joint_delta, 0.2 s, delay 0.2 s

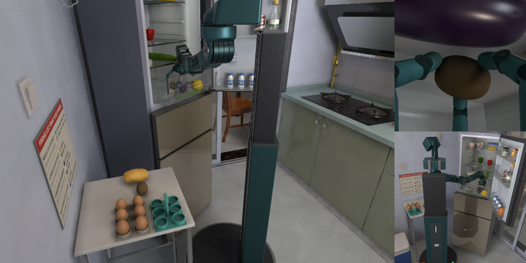R joints 64 65 42 -7 -78 -126, 409 -562 1107, 41 12 -90, 31 92 26, 48, tips 0 -32 152, 27 15 152, -30 17 152. Torso joints 767. Base. Camera 16 1031 1529, 14 -90 -42, -99 -14 -2

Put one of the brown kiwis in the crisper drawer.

R491493488494525514485t500512496i485492494m515488494 B500500500
